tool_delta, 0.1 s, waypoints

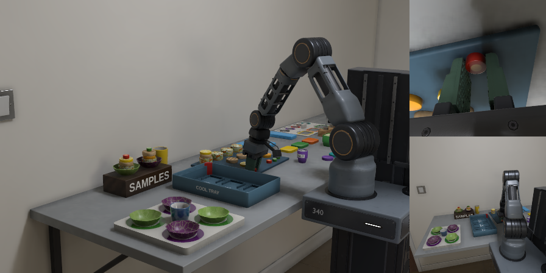R 182 581 1972, -16 98 12, -61 0 -79, 20. Base. Camera 609, 0 23 97, 100 -1 0

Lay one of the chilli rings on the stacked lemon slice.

R489502490500499500498 B501500500
